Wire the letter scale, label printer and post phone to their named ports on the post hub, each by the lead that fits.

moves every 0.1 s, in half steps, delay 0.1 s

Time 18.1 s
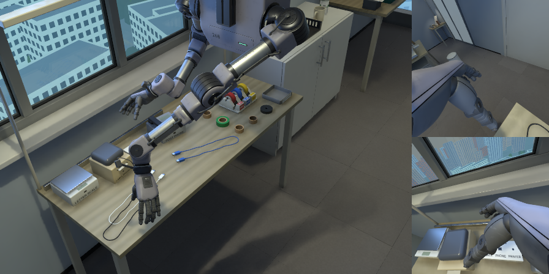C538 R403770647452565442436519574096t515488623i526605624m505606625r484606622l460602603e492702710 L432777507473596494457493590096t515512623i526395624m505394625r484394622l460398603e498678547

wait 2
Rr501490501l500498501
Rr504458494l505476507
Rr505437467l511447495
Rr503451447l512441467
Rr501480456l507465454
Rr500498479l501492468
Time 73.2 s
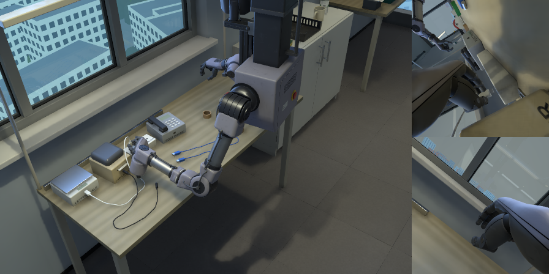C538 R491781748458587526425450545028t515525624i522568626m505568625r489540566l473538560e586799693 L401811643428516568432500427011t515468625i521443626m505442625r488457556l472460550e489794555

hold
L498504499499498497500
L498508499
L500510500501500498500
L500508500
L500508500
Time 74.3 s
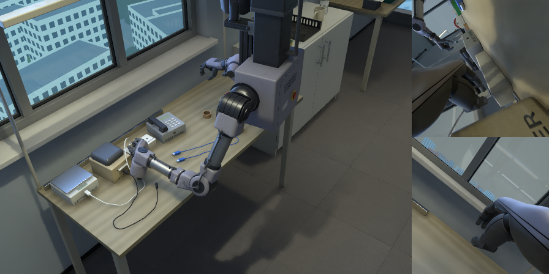C538 R491781748458587526425450545028t515525624i522568626m505568625r489540566l473538560e586799693 L401814643428517568432503427011t514468624i521443626m505442625r488457556l472460550e489794555

L503520495501500498500t507467485i498520491
L503518495
L501518494499498497500
hold
Lt505466485i499518492
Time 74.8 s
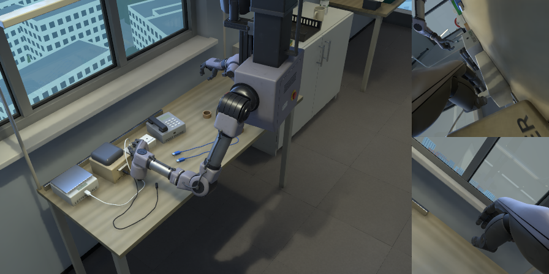C538 R491781748457587526425450545028t515525624i522568626m505568625r489540566l473538560e586799693 L401815642428515568432505427011t513468624i521442626m505441625r488457556l472460550e489794555

hold
L501506498497500501500
L499498502495500502500
L498494504494500504500t503482494i499510496m500508496
Lt499500500i500500501m500501500
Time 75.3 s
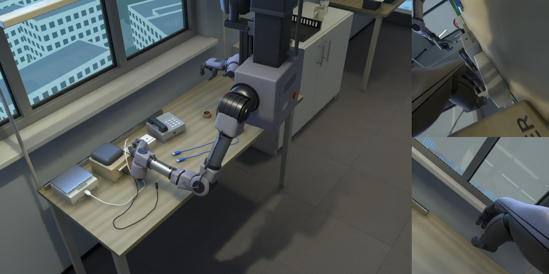C538 R491781748458587526425450545028t515525624i522568626m505568625r489540566l473538560e586799693 L401815643428517567432502427011t514468624i521442626m505441625r488457556l472460550e489794555

Lt499500500i500499500m500499500
L497496501t499500500
Lt499500499i500499499m500499499
Lm500499500
Lt499504499i500495500m500495500
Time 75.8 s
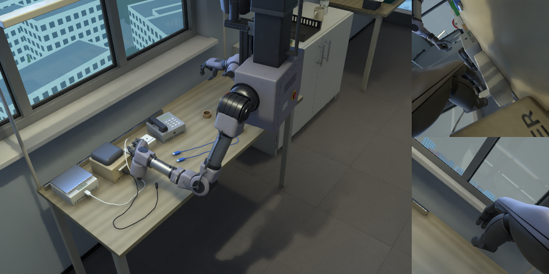C538 R491781748458587526425450545028t515525624i522568626m505568625r489540566l473538560e586799693 L401815643428517567432501427016t513470624i522440626m505439625r488457556l472460550e489794556

Lt501506500i501492500m500493500r500502505l500501504
Lt501504500i501494500m500495500r500501505l501502506
Lt502500500m500498500r500501505l501502506
Lr500501505l500501504
Lr500501505l500500503
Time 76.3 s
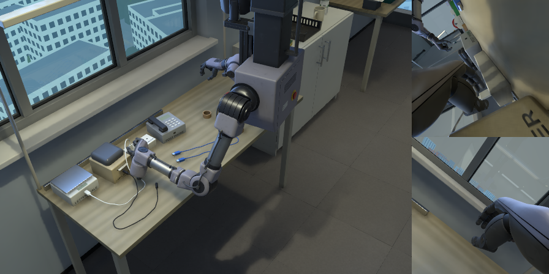C538 R491781748458587526425450545028t515525624i522568626m505568625r489540566l473538560e586799693 L401815643428517567432501427026t515474624i522432626m505433625r489459562l473462557e489794556

L500498500i500501500l500500502
L500494500
L500494500
hold
hold
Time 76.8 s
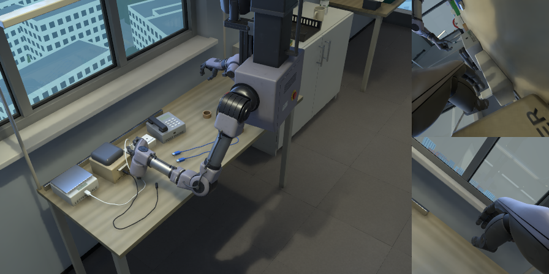C538 R491781748458587526425450545028t515525624i522568626m505568625r489540566l473538560e586799693 L401814643428517567432501427025t515473624i522433626m505433625r489460566l473462559e489794556

hold
hold
L502500501
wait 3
L497502501496498498500
L496502500496494496500
L496502500494492495500
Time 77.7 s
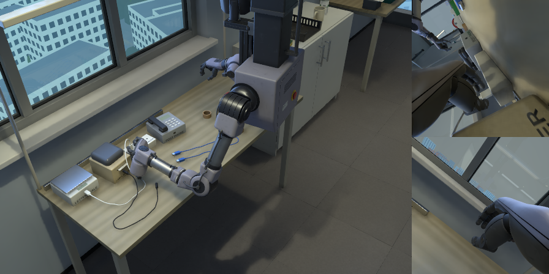C538 R491781748458587526425450545028t515525624i522568626m505568625r489540566l473538560e586799693 L400814643427519566433500426025t515473624i522433626m505433625r489460566l473462559e490794556

L496502498494492495500
hold
hold
hold
Lt500498501i500505500m500503500
Lt500497501i499506500m500505500
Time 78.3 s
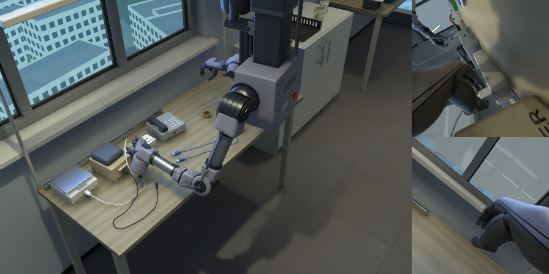C538 R491781748458587526425450545028t515525624i522568626m505568625r489540566l473538560e586799693 L400814642425523562436500423025t515473624i522433626m505433625r489460566l473462559e491795557

Lt500496500i499507499m500505500
Lt500494500i500502500m500505500
Lt500495500m500505500
Lt500495500m500501500
Lt501492498i499507498m500504498
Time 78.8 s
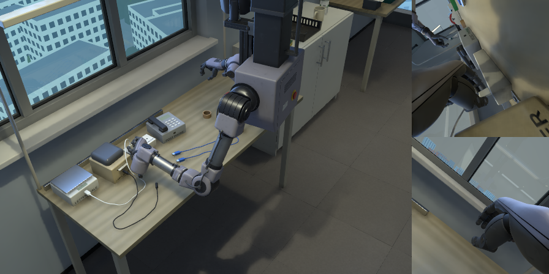C538 R491781748458587526425450545028t515525624i522568626m505568625r489540566l473538560e586799693 L400814643425523562436500423015t515468625i522438626m505439626r489460566l473462559e491795557

Lt502478491i499515495m500512494r500500498l500500498
Lt504465482i498522491m500519490r500500497
Lt505462479i498523490m500520489r500500497l500500497
Li498524490m500521490r500500497
Lm500521489r500500497l500500498
Lr500500497l500500498
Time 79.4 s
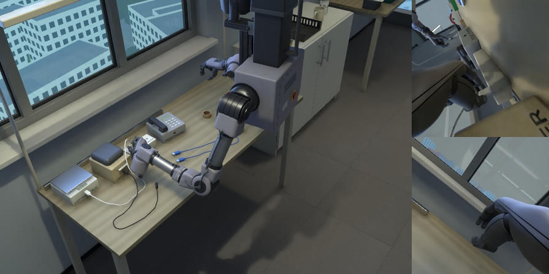C538 R491781748458587526425450545028t515525624i522568626m505568625r489540566l473538560e586799693 L400814643425523562436500423010t515465624i522439626m505440625r489460562l473462556e491795557

Lm500520489r500499497l500500498
hold
L498502499i498524489r500499497l500499498
L499506497504498497500
L500508496504498496500
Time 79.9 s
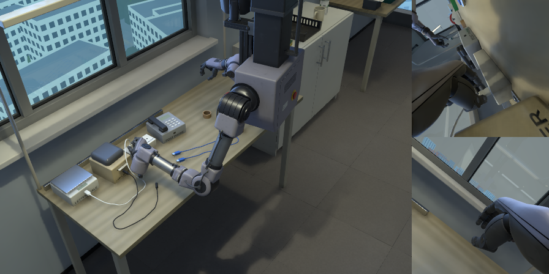C538 R491781748458587526425450545028t515525624i522568626m505568625r489540566l473538560e586799693 L400814643425523563436500423010t515465624i522440626m505440625r488459558l473462553e491795557

L501512494504500496500r500499499l500499499
L499512493
L501512494
hold
hold
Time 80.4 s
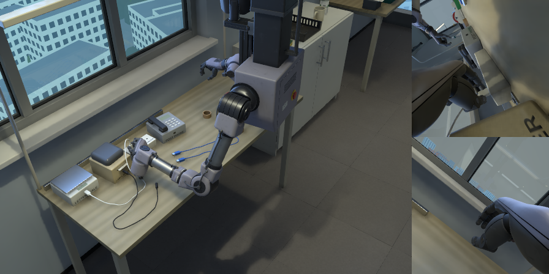C538 R491781748458587526425450544028t515525624i522568626m505568625r489540566l473538560e586799693 L400815643426522563436505423010t513465623i522440626m505439625r488457556l472461552e490795556

L499504497495500502500t508463481m500521489l500499499
L498498499491500504500
L496498498
L496500498496498503500
hold
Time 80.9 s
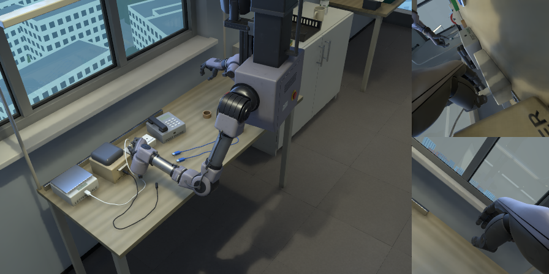C538 R491781748458587526425450545028t515525624i522568626m505568625r489540566l473538560e586799693 L400814643426522563436501423010t515465624i522440626m505440625r488457556l472460551e491795557

hold
L498500499500500500500
hold
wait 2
L500500500500500500500
hold
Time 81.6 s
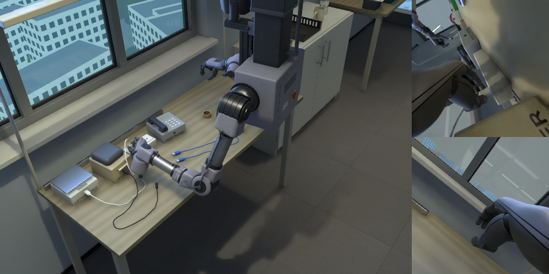C538 R491781748458587526425450545028t515525624i522568626m505568625r489540566l473538560e586799693 L400814643425522563436501423010t515465624i522440626m505441625r488457556l472460551e491795557

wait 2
Lt505464482i498523490m500519490
L498500499t502482493i499511496m500509496
L497500496t500501500i500499500m500501500
Lm500499500
hold
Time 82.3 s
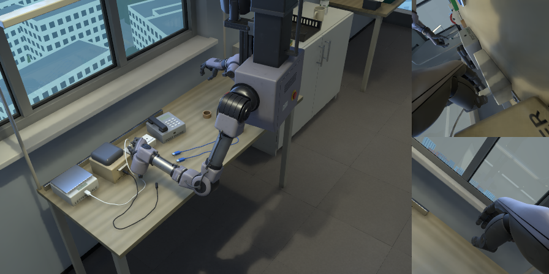C538 R491781748458587526425450545028t515525624i522568626m505568625r489540566l473538560e586799693 L400814643425522563436501423012t515466624i522439626m505440625r488457556l472460551e491795557

Lt500500499i500500499
Lt500501500i500500499m500500499
Lt500505500i500496499m500496499r500500501l500500501
Lt500508500i501492499m500491499r500501505l500501504
Lt500508500i501492500m500489500r500503506l501503505
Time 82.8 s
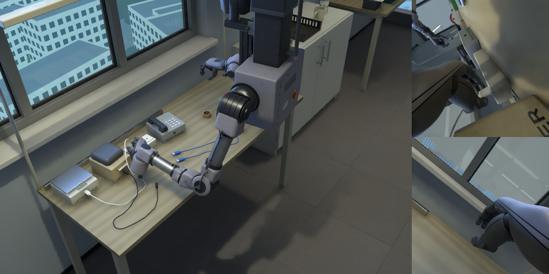C538 R491781748458587526425450545028t515525624i522568626m505568625r489540566l473538560e586799693 L399814642425522563436501423020t515470624i522435625m505435625r488457556l472460551e491795557

Li500496500m500495500r500502507l501502506
Lm500500501r500501505
Li500501500l500500503
Lr500500502
hold
hold
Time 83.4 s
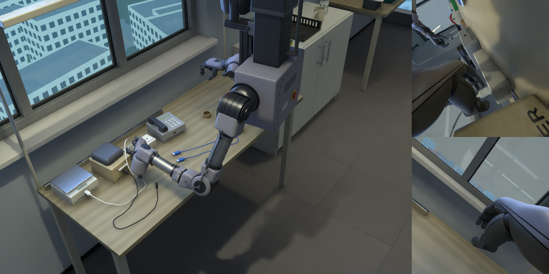C538 R491781748458587526425450545028t515525624i522568626m505568625r489540566l473538560e586799693 L399814642425522563436501423032t515477624i523430625m505429626r489460566l473462559e491795557

L503500499
L511496492
L522490482
L532480471498500499500
L540470464t500501501i500499501m500501500
L543462459496498489500t500498501i500503501m500503500
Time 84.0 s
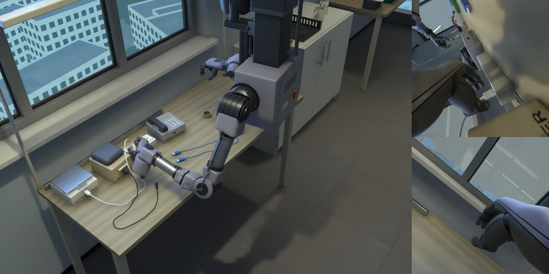C538 R491781748458587526425450545028t515525624i522568626m505568625r489540566l473538560e586799693 L404812639425523562436500423032t515477624i523430625m505429626r489460566l473462559e494795551

L540460455494494477500t500496499i500502499m500503499
L534466454488488461500t501481495i499510497m500510497r500500498l500500499
L528478453485482445500t500498500i500502500m500501500r500500501l500500501
L524488452482472437500t501491498i500506499m500504499r500500499l500500499
L521494450479464434500t500508502i500497501m500496501r500500501l500500501
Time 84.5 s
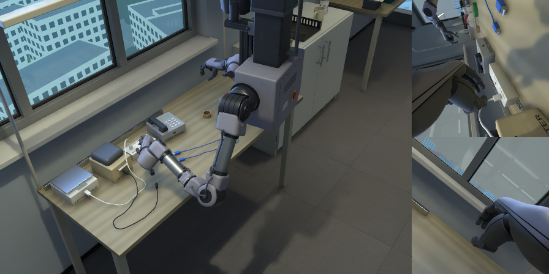C538 R491781748457587525425450545028t515525624i522568626m505568625r489540566l473538560e586799693 L414804627430548553444510418015t515466622i522436624m505437624r489460565l473462559e497788534

L522496451480456432500m500497501
L521498453482450437500t499507502
L519500453486444444500
L519504453488438447500i500499500
L518506455490432453500
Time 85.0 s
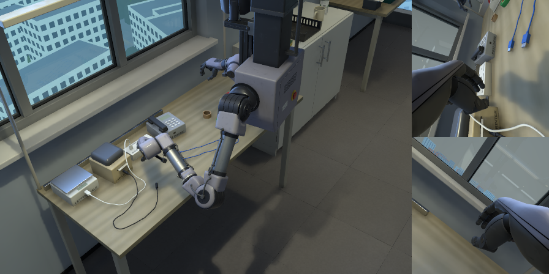C538 R491781748457587526425450545028t515525624i522568626m505568625r489540566l473538560e586799693 L420805612456588518490515402025t515473624i522433625m505433625r489460566l473462560e496784528

L519508453492428458500
L518510455495426466500
L519512453497422470500
L519512453501422476500
L519514453504422482500
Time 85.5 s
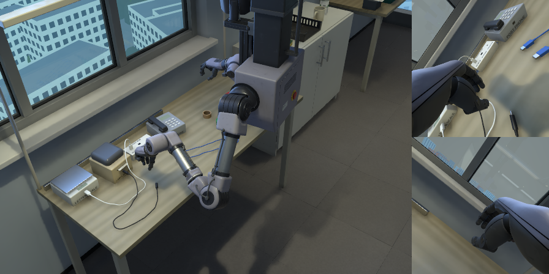C538 R491781748458587526425450545028t515525624i522568626m505568625r489540566l473538560e586799693 L426807599487599494556502417026t515474625i522433625m505433625r489460566l473462560e501786529

L518514455506424487500
L518514460508428493500
L518514464509432496500
L516512468509440500500
L514510471508448502500
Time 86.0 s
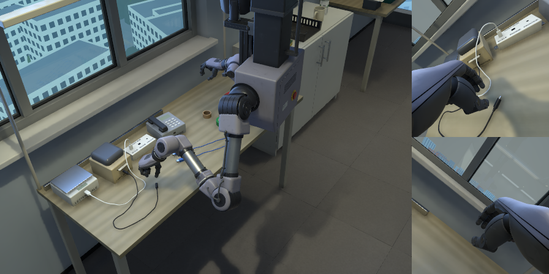C538 R491781748458587526425450545028t515525624i522568626m505568625r489540566l473538560e586799693 L432811588501600498596498471026t515474625i522433625m505433625r489460566l473462560e513790531

L513510473509452504500
L512510477509458504500
L510508480507466504500
L504506487504476502500
L503502495
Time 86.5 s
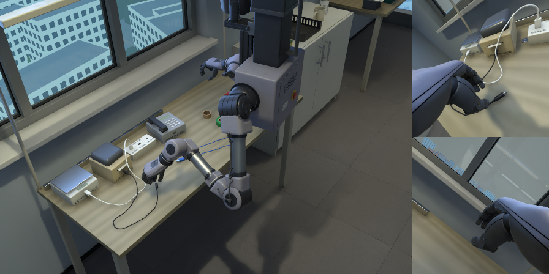C538 R491781748458587526425450545028t515525624i522568626m505568625r489540566l473538560e586799693 L435813581497600507599502512026t515474625i522433625m505433625r489460566l473462560e523793535

hold
L500500500
Lt500499500
L500508504t500497500i500503500m500503500
L500522513t501490498m500504499r500500499l500500499
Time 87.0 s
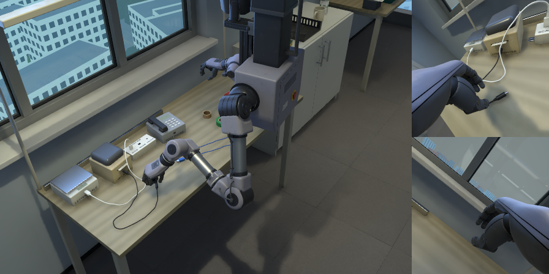C538 R491781748458587526425450545028t515525624i522568626m505568625r489540566l473538560e586799693 L435813580497600507599502517025t515473625i522433625m505433625r489460566l473462560e524794536

L501532521t500498500i500501500m500501500r500499500l500500499
L500536522501500503500t500497499i500501499m500502499r500499500
L498536517t500504500i500501500m500500501r500500501l500500501
L499532511t500503500l500500501
L499524506i500500501
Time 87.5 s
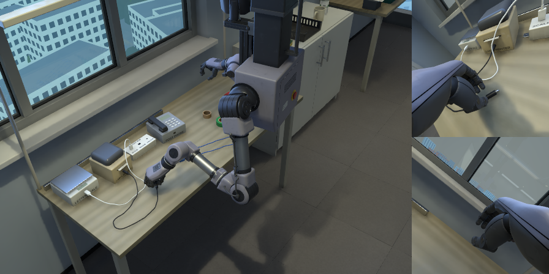C538 R491781748458587526425450545028t515525624i522568626m505568625r489540566l473538560e586799693 L435822585496600507599503516018t515469624i522436625m505436625r489460566l473462559e530798548

L501520503
L502514501
hold
hold
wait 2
L500502500
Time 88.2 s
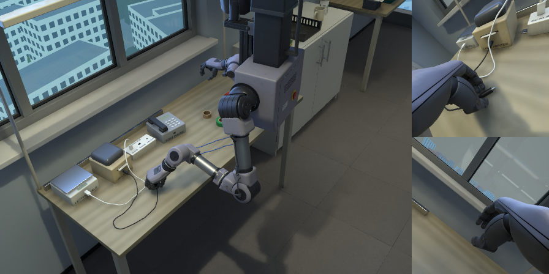C538 R491781748458587526425450545028t515525624i522568626m505568625r489540566l473538560e586799693 L435826586496600507599503517020t515471624i522435626m505436626r489460567l473462560e532798550

L500506500
L500510500
L500508500
L500508500t500499501i500503500m500503500
Lt500496501i499506500m500505500
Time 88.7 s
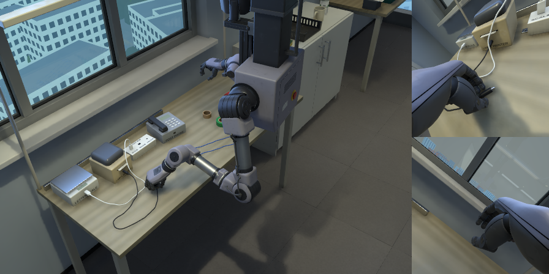C538 R491781748458587526425450545028t515525624i522568626m505568625r489540566l473538560e586799693 L435826586495600507599503516020t515471624i522436626m505437625r489460567l473462560e532798550

L503506499i499506500m500505500
Lt500494500i499507500m500505500
L500506500t500493499i499507499m500505500
Lt500492499i499507499m500505500
L500504500t500497499i500502500m500505500
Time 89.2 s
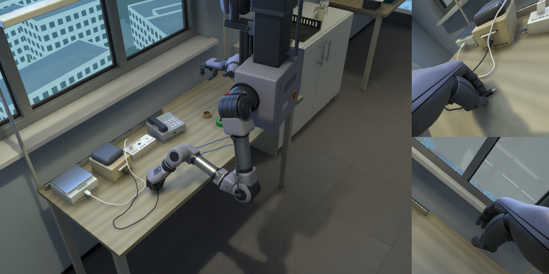C538 R491781748458587526425450545028t515525624i522568626m505568625r489540566l473538560e586799693 L435826586496600507599503516009t515468625i521445626m505445625r489460567l473462560e532798550

Lt501492498i500503499m500501499r500500499l500500499
Lt501486495i500506497m500503497r500500497l500500498
Lt502480493i499509496m500506496l500500497
Li499510496r500500497
Lt502481494r500500497l500500498
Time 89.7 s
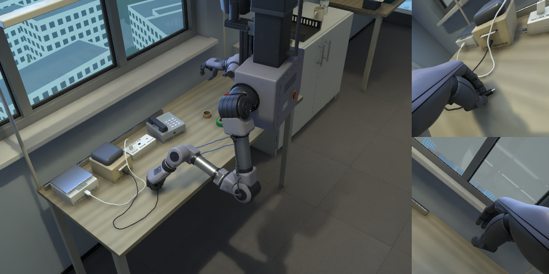C538 R491781748458587526425450545028t515525624i522568626m505568625r489540566l473538560e586799693 L435826586496600507599503516005t515466624i521445626m505446625r489460564l473462557e532798550

Lr500500497l500500498
Lr500500497l500500498
Lr500499497l500500498
L500498500
L499488502498504499500r500499497l500499498
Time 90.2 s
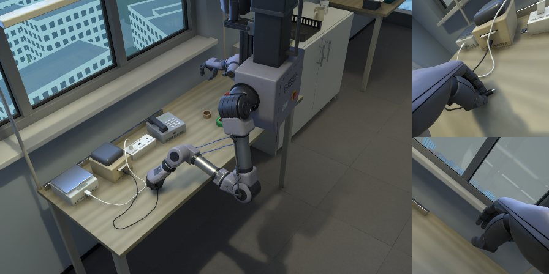C538 R491781748458587526425450545028t515525624i522568626m505568625r489540566l473538560e586799693 L435826586496600507599503517005t515465624i521445626m505446625r488459559l473462554e532798550

L496476507498510499500
L495466520496524498500
L495460533495540497500m500508496r500499499l500499498
L491460549490558497500
L490462560488572501500
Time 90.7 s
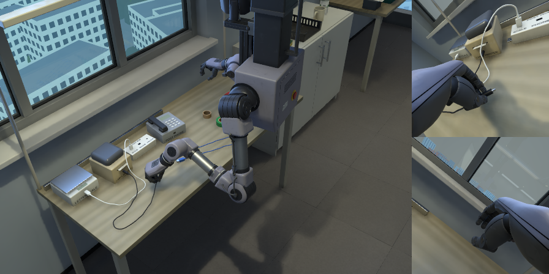C538 R491781748458587526425450545028t515525624i522568626m505568625r489540566l473538560e586799693 L434819591498600504600502494004t515465625i521445626m505446625r488458556l472461552e528799550

L490462569490582506500
L492462570492584512500
L493464568493582519500
L493466568496582525500
L495468569500578531500
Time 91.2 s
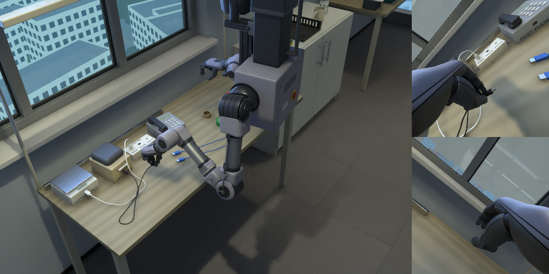C538 R491781748458587526425450545028t515525624i522568626m505568625r489540566l473538560e586799693 L431809608488599498569507428004t515465625i521445626m505446625r488457556l472461551e516801556

L496470567501576538500
L497474568504572545500
L496476570506570550500
L496482567509564554500
L493484568513560560500
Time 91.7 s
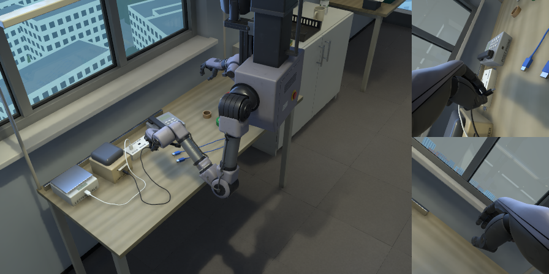C538 R491781748458587526425450545028t515525624i522568626m505568625r489540566l473538560e586799693 L429801627454587519503522403004t515465625i521445626m505446625r488457556l472461551e511801559

L494488566513552563500
L495490564516546566500
L494494562517538564500
L492498556517532560500
L493498550515524555500
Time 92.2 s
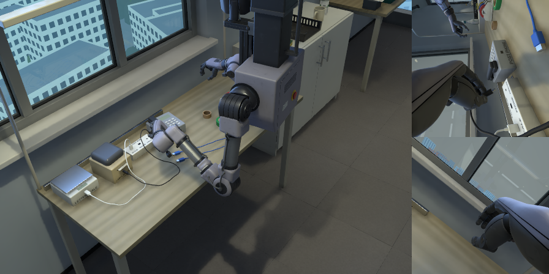C538 R491781748458587526425450545028t515525624i522568626m505568625r489540566l473538560e586799693 L426797646429548552450519415004t515465625i521445626m505446625r488457556l472461551e513801563

L493498546515518550500
L495500538513512540500
L496500527510508530500
L497500514504506518500
hold
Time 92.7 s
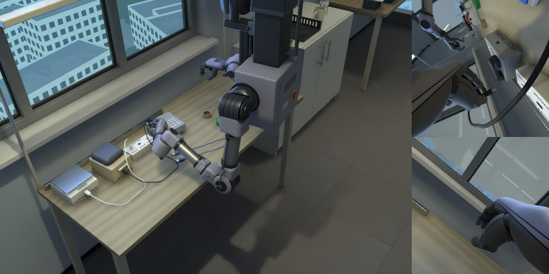C538 R491781748458587526425450545028t515525624i522568626m505568625r489540566l473538560e586799693 L424795656425514565435507424004t515465625i521445626m505446625r488457556l472461551e513802567

hold
hold
L496518504502500501500
L488538510504500502500
L484550514
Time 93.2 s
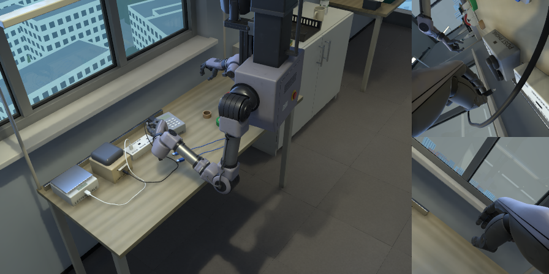C538 R491781748458587526425450545028t515525624i522568626m505568625r489540566l473538560e586799693 L424798657426512566434506425004t515465625i521445626m505446625r488457556l472461551e512802567

L480548517503500499500
L479542519503500499500
L479536519502500501500
L484524514
L488516510
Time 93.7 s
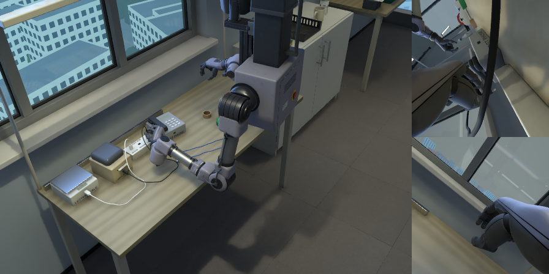C538 R491781748458587526425450545028t515525624i522568626m505568625r489540566l473538560e586799693 L419809662426510566434508425004t515465625i521445626m505446625r488457556l472461551e508802571

L494508504
L497504501
hold
L500500500
hold
L500502500
L498504499
